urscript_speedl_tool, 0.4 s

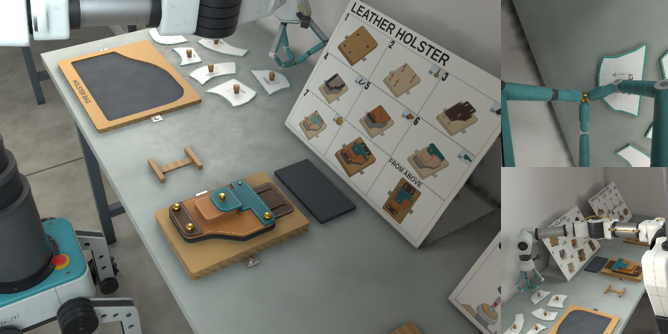R 109 687 1191, 7 100 3, -97 6 22, 9, tips 0 -10 166, 10 5 166, -10 6 167. Base. Camera 704, 0 64 76, 100 0 0

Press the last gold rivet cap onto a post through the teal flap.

speedl(in_tool([0.203, 0.063, -0.032, -0.03, 0.02, 0.30]), a=5)
rq_move(255)
set_thumb([0.000, 0.000, 0.000])
set_index([0.000, 0.000, 0.000])
set_middle([0.000, 0.000, 0.000])
set_base([0.000, 0.000, 0.000])
